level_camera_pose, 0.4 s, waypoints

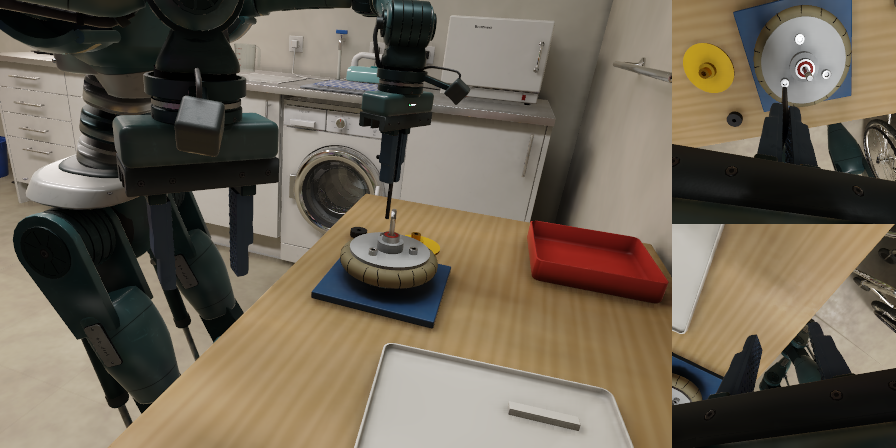R -97 189 349, 0 100 0, -87 0 -49, 49. L 95 199 690, -1 100 0, -71 -1 -71, 5. Base. Camera 371, 2 38 92, 100 -6 0
R476547337500600500413500451049 L524550422499600500429499429005 B500500500

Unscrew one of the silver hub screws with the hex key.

L523554422499600499450499413000
